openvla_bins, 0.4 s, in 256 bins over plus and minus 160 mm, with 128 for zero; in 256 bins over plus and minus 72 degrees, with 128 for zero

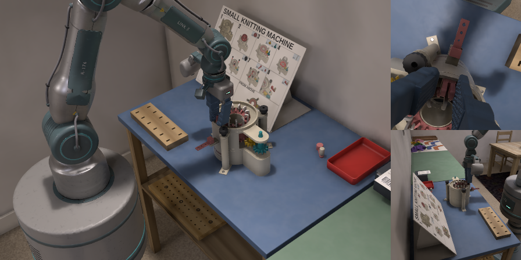R 61 -39 1610, 5 76 65, -60 -50 63, 22. Base. Camera 1160, -8 -77 -63

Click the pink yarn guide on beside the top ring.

127 128 128 128 128 128 83 128 128 128
